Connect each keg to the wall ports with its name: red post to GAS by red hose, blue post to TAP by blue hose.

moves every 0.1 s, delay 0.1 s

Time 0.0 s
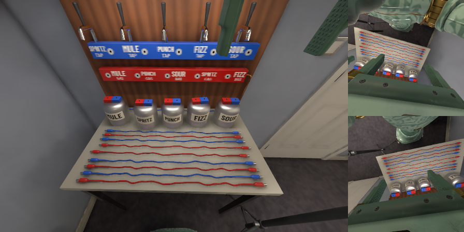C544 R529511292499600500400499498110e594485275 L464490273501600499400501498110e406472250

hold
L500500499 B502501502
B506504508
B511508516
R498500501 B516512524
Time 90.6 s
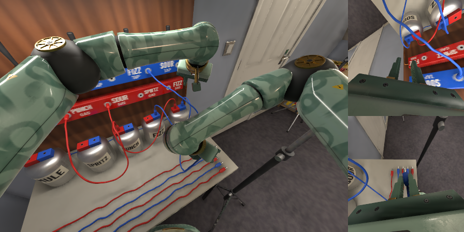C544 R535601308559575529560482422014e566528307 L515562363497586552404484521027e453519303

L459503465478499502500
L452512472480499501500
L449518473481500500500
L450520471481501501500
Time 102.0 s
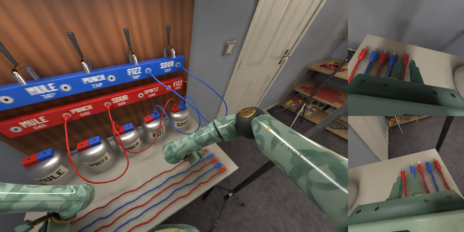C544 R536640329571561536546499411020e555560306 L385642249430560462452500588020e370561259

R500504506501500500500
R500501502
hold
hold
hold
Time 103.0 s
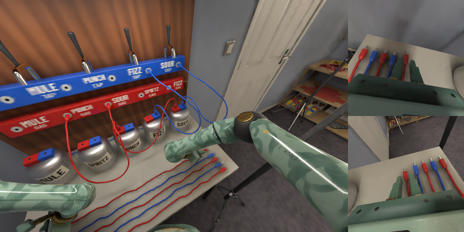C544 R538642332571560536546500411020e555563305 L386641250430560462452500588020e371561260

R512499505 L512499504 B495512499
R512500506500499500500 L512500505 B495513498
R510499506 L512500504 B495513499
R510500505 L511500504500499500500 B495512499
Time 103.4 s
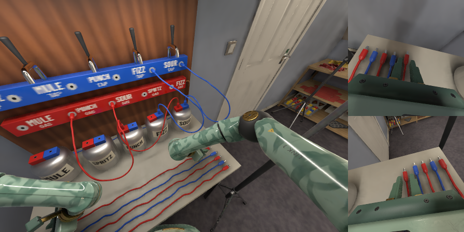C544 R542642334571560537546500411020e559562305 L391642252430560462453500588020e374563265

R509499504 L509499503 B495510499
R507500503 L507499502 B496507499
L504499501
hold
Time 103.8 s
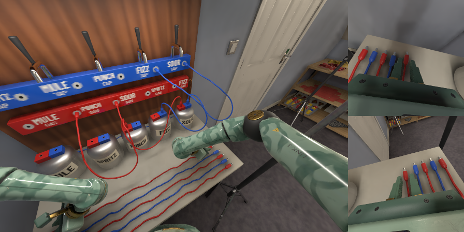C543 R546642336571560537546500411020e563562305 L395642253430560461452500588020e377564269

R501500500
hold
hold
hold
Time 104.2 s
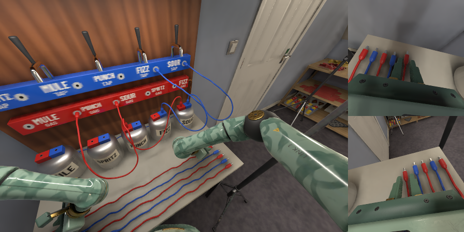C544 R546642336571560537546500411020e563562305 L395641253430560461452500588020e377564269

hold
R502509503500499500500 L496508499
R505517506500498500500 L492517498
R507519508500497500500e506519493 L489520497
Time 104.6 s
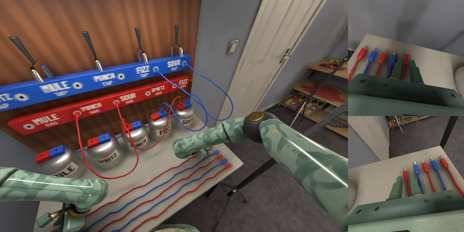C544 R547645337571560537547500412020e563563305 L394644253430560461452500588020e377565268

R508516508e509519492 L488517496
R510512507e509514494 L488513494
R511508506 L489508494
R507504504 L493504496
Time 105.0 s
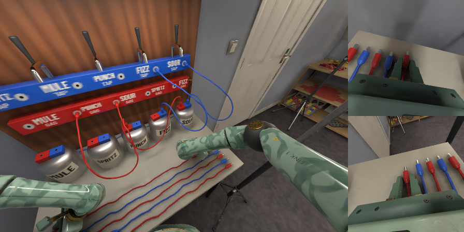C544 R550651340570560538549499413020e565570302 L389650251430560461452500588020e376568265

hold
R503502501500500500480 L497502498500500500480
hold
hold
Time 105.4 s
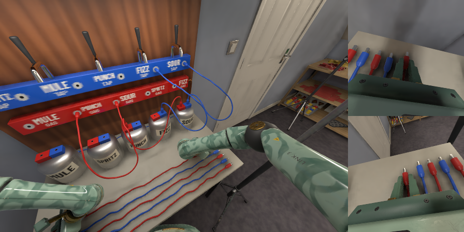C543 R551651341569560539549500413015e566571302 L388650251430560461452501588015e375568264

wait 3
R500490498
R498478493499499501500
R489468479497496501500
R479467463495493502500 L497500500
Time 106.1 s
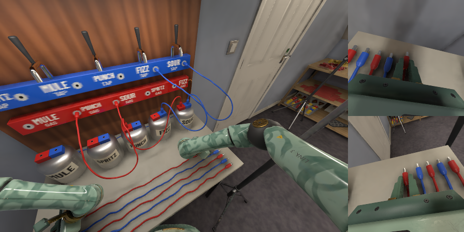C544 R551647340569561540550500413014e568567303 L388650251430560461452501587015e375568263

R473464456493491503500 L497490501501500500500
R472461456491488504500 L498477503502499499500
R472456461488485505500 L498463513504499495500
R473452468486482506500 L498455523506498491500
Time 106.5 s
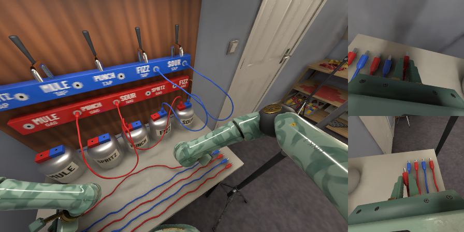C544 R541632324559568543562496421014e571556306 L388646251431561462451500587014e373564262

R473449474485480507500 L506453531508497488500
R474449476485479507500 L518454534509497487500
R474449477485478507500e514474498 L530456536509497486500
R474449478485478507500e512478497 L537458535510497486500
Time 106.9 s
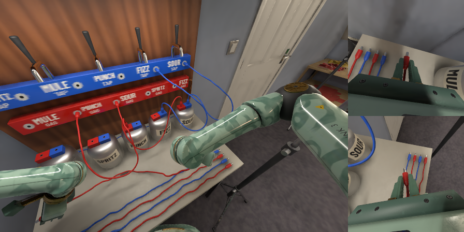C543 R530612312540582542582489443014e574541307 L391628263444576467448499585014e366550253

R474448481486478507500e511479497 L540459534510497486500
R473449487488476506500e506480497 L541460534510497485500
R472452502493475504500e501486498 L541460535510497484500
R472457518500474502500e498496500 L542459536510497484500
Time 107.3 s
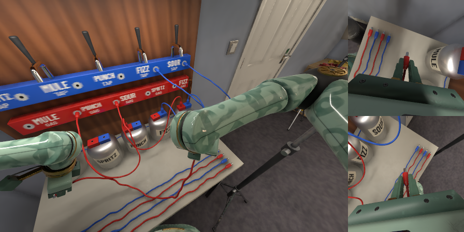C544 R519591305519592534596490475014e578532306 L406611278462589477444497583014e366543257

R474467535508475499500e494507502 L542459535510497485500
R477476548514476498500e495521503 L542459536510496485500
R479481556518478497500e496533503 L543460537512495485500
R480484559520479497500 L544462539513493485500
